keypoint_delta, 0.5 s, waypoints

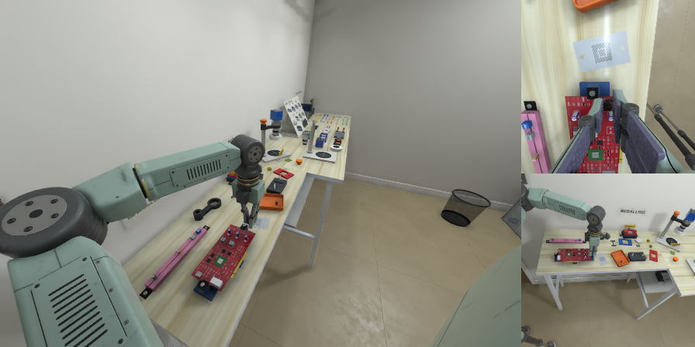R -36 435 430, 0 100 -1, 91 0 -42, 12. Base. Camera 521, 0 52 86, 100 0 0

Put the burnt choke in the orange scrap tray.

R554506642511499499488500509
